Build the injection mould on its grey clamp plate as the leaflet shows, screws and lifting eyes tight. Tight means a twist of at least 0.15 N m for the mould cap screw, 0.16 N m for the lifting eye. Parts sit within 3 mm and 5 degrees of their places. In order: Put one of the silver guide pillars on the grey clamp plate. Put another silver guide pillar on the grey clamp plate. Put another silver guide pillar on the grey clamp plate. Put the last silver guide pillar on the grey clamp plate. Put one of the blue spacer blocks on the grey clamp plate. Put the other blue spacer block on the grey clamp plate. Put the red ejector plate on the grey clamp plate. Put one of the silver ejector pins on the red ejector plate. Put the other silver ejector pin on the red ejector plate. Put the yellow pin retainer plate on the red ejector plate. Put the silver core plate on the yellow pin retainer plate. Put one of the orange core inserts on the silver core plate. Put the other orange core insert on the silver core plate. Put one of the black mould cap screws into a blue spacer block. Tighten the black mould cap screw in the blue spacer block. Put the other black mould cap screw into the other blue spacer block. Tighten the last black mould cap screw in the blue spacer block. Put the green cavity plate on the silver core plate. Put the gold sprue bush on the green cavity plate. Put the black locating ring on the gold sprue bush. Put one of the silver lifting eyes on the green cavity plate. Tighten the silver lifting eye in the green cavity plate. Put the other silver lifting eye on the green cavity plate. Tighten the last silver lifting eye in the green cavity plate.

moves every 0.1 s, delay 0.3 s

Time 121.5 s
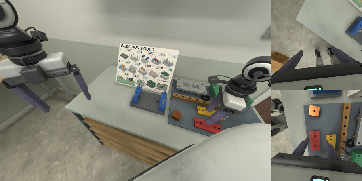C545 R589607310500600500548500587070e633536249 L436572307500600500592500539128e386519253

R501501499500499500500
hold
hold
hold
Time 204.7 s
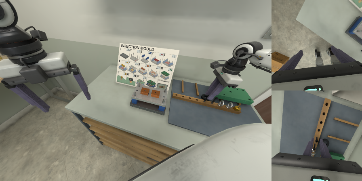C545 R608605344500600500522500598027e631540273 L436572307500600500592500539128e386519253

hold
R500494500
R500488500
R499480500
R498475500
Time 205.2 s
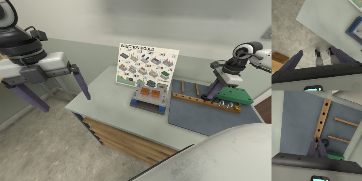C545 R608605344500600500522500598012e631540273 L436572307500600500592500539128e386519253

R491476498500499500500
R481481496500497500500
R467485494500495500500
R455488493500494500500
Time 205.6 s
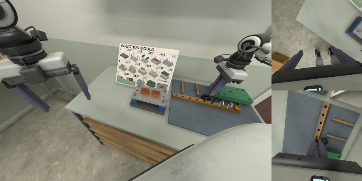C545 R608597344500600500522500598012e630540273 L436572307500600500592500539128e386519253

R450490493500493500500
R449490494499493501500
R448489495499493501500
R448489497500493500500
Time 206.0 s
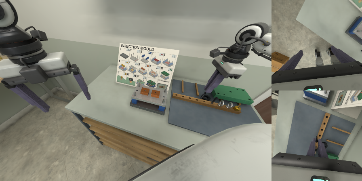C545 R594590342501600501516499599012e629539277 L436572307500600500592500539128e386519253

R448489500500493500500e480492534
R448489502499493501500e476490535
R449489504500492501500e472490536
R449489506500492501500e470490534
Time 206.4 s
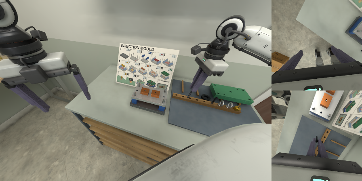C545 R571585340501600501505499600012e623538290 L436572307500600500592500539128e386519253

R448490507500493501500
R449492509500493500500
R449494511500493500500
R449497514501493501500
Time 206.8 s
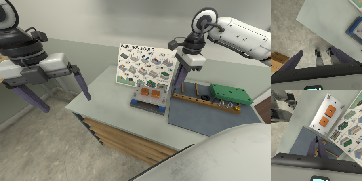C545 R548581341500600500493500600012e611534307 L436572307500600500592500539128e386519253

R449498517501493501500
R451499518501493501500
R455499518501493501500
R460499517501494501500
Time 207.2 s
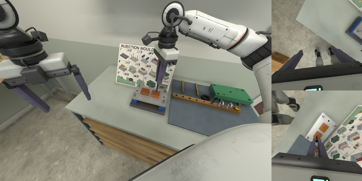C545 R526578346501600499482501598012e593530320 L436572307500600500592500539128e386519253

R472499513501496500500
R484500508501497500500
R493500504
hold
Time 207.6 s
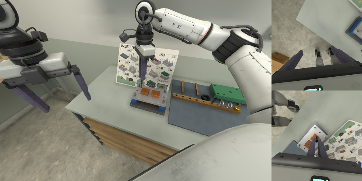C545 R505577354500600500472500596012e573529328 L436572307500600500592500539128e386519253

hold
hold
hold
hold
hold
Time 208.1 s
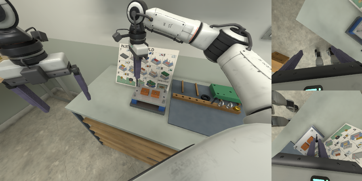C545 R501577356500600501470500595012e568528329 L436572307500600500592500539128e386519253

R500506500
R500513500
R500518500
R500518500
R501515500500500501500e503502500
R500511500e505501499
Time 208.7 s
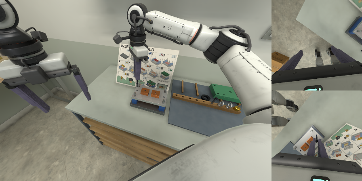C545 R501580356500600501470500595012e569530329 L436572307500600500592500539128e386519253

R500510500e503506500
R500513500e500508501
R500516500e502505500
R500519500e502506500
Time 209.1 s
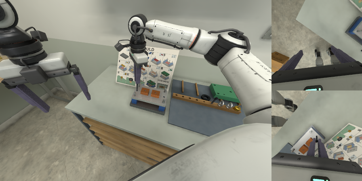C545 R501587356500600501470499595012e570531329 L436572307500600500592500539128e386519253

R500520500e500510501
R500519500e499508501
R500516500500500500500e501505500
R500512500e501505500
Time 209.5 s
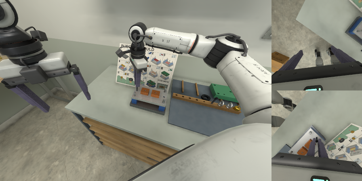C545 R501593356500600500470499595012e571534329 L436572307500600500592500539128e386519253

R500508500e501505500
R500506500
R500504500
hold
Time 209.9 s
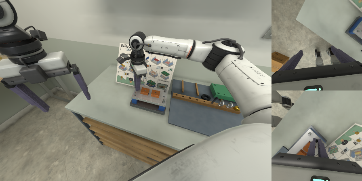C545 R501600356500600500470500595012e571537329 L436571307500600500592500539128e386519253

hold
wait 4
R500502500500522500500
R500502500500544500500
R500502500500551500500
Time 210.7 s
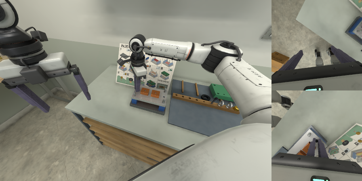C545 R501602356500600500470500595012e571538329 L436572307500600500592500539128e386519253

R500501500500551500500
R500501500500552500500
R500501500500552500500
R500501500500552500500
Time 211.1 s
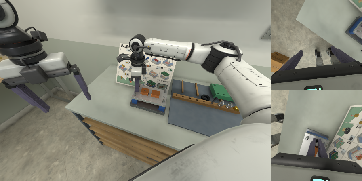C545 R501602356500600500521500598012e571539329 L436572307500600500592500539128e386519253

R500501500500552501500e500497500
R500501500500551501500
R500501500500551500500
R500500500499552500500
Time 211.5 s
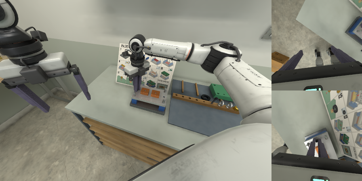C545 R501602356500600500578500562012e571539329 L436572307500600500592500539128e386519253

R500500500500552500500
R500500500500551500500
R499500500500551500500
R499500500500551500500
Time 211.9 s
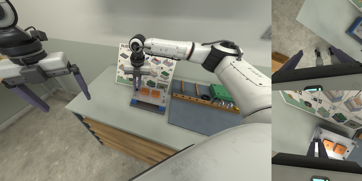C545 R501602356500600501599500489012e571538329 L436572307500600500592500539128e386519253

R500500500500551500500
R500500500500551501500e501498500
R500500500500548501511
R500500500500530500500
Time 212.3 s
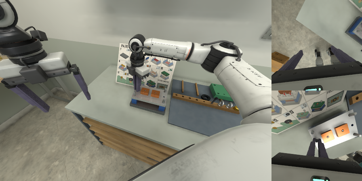C545 R501602356500600500554500416012e571538329 L436572307500600500592500539128e386519253

R499499500500511500500
hold
R500500500
hold
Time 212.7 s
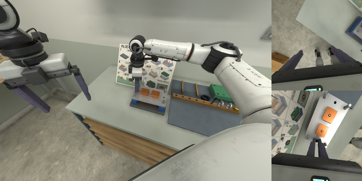C545 R501603356500600501493501400012e571539329 L436572307500600500592500539128e386519253

R500500500500496500500
R500500500500476500500
R500500500500456500500
R500500500500447500500
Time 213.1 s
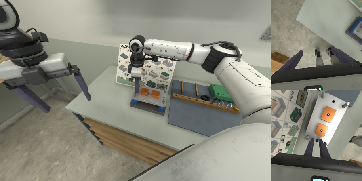C545 R501603356500600501491501400023e571539329 L436572307500600500592500539128e386519253

R500500500500446500500
R500501500500446499500
R500501500500445499500
R500500500500445500500e501497500 Le500500499
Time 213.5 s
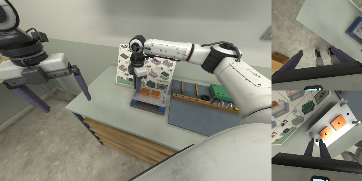C545 R501603356499600500545501411023e571539329 L436572307500600500592500539128e386519253

R500500500500445500500
R500499500500445500500
R500500500500445500500
R500501500500446501500
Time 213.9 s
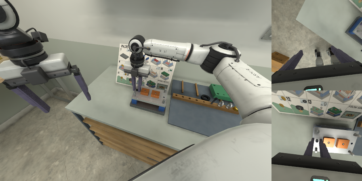C545 R501603356500600500596500473023e571539329 L436572307500600500592500539128e386519253

R500500500500446501500
R500500501501445500500
R500500500501445500500
R500500500500445500500
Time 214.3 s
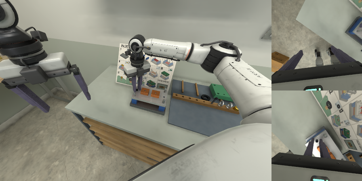C545 R501602356500600500589500545023e571539329 L436572307500600500592500539128e386519253

R500500500500446500500
R500500500500446499500e499497500
R500500500500445499500
R500500500500445500500
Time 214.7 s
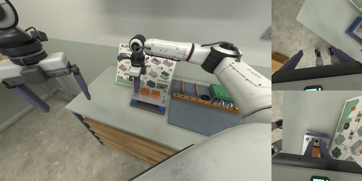C545 R501602356499600500517500599023e571539329 L436572307500600500592500539128e386519253

R500501500500445500500
R500500500500445500500
R500500500500446500500
R500500500500446500500
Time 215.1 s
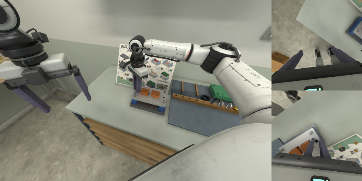C545 R501603356500600500438500579023e571539329 L436573307500600500592500539128e386519253

R500500500500445499500
R500500500500445499500
R500500500500446500500
R500500500500446500500
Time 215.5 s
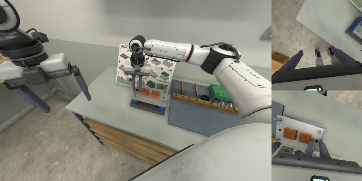C545 R501603356499600500400499508023e571540329 L436573307500600500592500539128e386519253

R500500500500449500477
R500500500500468500500
R500500500500489500500
hold
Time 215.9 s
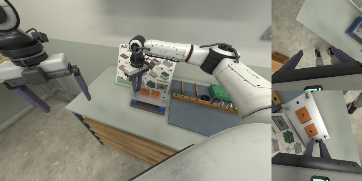C545 R501603356500600500420500439023e571540329 L436573307500600500592500539128e386519253

hold
hold
hold
hold
